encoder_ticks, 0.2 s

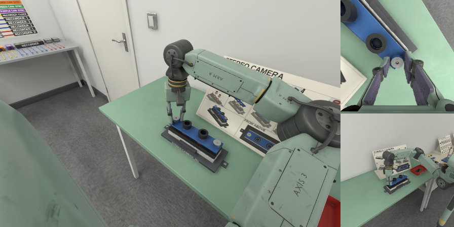R joints 13 105 -74 104 -70 101 -129, 568 307 97, 0 0 -100, -70 71 0, 32. Torso joints 587. Base. Camera 222 54 476, 59 49 -64, 63 -77 0
2198,3248,1209,3236,1247,3199,577,32,587,0,0,2048

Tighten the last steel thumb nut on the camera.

2205,3274,1189,3236,1265,3173,641,22,588,0,0,2048
